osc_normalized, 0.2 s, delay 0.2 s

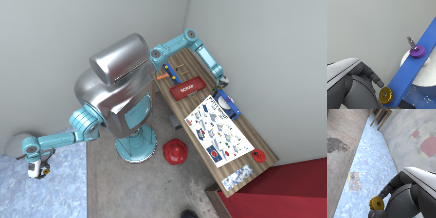R -104 -571 106, 0 1 -100, 42 -91 -1, 13, tips 16 27 124, 15 65 125, 7 45 63. L 413 609 157, 0 -1 -100, -65 -76 1, 30, tips 15 -16 125, 15 -78 125, 6 -44 74. Base. Camera 429 -267 1107, -23 41 -88, 79 61 8

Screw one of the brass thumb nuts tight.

[0.000, 0.000, 0.000, 0.000, 0.000, 0.000, 1.00, 0.000, 0.000, 0.000, 0.000, 0.000, 0.000, 0.000, 0.000, 0.000, 0.000, 0.000, 0.000, 0.004, 0.000, 0.236, 0.38, 0.000, 0.000, 0.000, 0.000, 0.000, 0.000, 0.000, 0.000, 0.000, 0.000, 0.000, 0.000]
